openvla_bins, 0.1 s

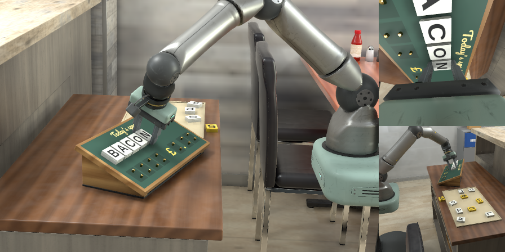R -113 20 1607, -23 67 70, -82 -52 23, 44. Camera 590, 3 -95 -30

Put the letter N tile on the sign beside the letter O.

128 128 128 128 128 128 129
